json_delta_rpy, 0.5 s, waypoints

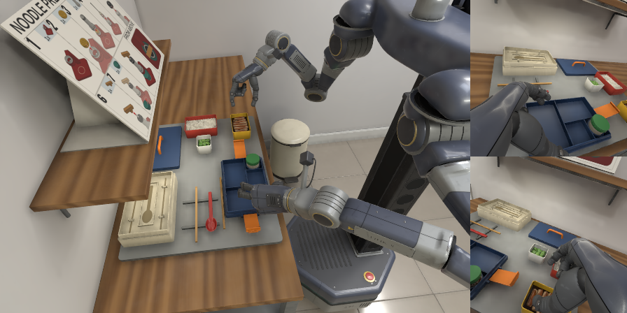R 419 -219 965, 12 40 -91, 99 3 15, 37, tips 15 11 124, 15 83 126, 6 43 74, -10 40 66, -22 39 60. L 411 122 919, -1 -76 -65, -100 1 0, 88, tips 15 5 125, 24 -98 126, 6 -98 126, -10 -40 66, -22 -39 59. Base. Camera 502 597 1534, -3 -70 -72, -99 10 -5

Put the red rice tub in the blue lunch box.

{"right": {"position": {"x": -38.2, "y": -31.8, "z": -39.1}, "rotation": {"roll": -1.5, "pitch": 8.3, "yaw": -2.4}, "thumb": {"thumb_x": 0.0, "thumb_y": 0.1, "thumb_z": 0.0}, "index": {"index_x": 0.0, "index_y": -0.1, "index_z": 0.0}, "middle": {"middle_x": 0.0, "middle_y": 0.1, "middle_z": -0.2}, "ring": {"ring_x": 0.0, "ring_y": 0.1, "ring_z": -0.7}, "little": {"little_x": 0.4, "little_y": 0.5, "little_z": -0.3}}, "left": {"position": {"x": 0.0, "y": 0.0, "z": -0.1}, "index": {"index_x": -0.1, "index_y": 0.0, "index_z": 0.0}, "middle": {"middle_x": 0.0, "middle_y": -0.2, "middle_z": 0.0}, "ring": {"ring_x": -0.1, "ring_y": -0.1, "ring_z": -0.2}, "little": {"little_x": 0.5, "little_y": 0.1, "little_z": 0.4}}}
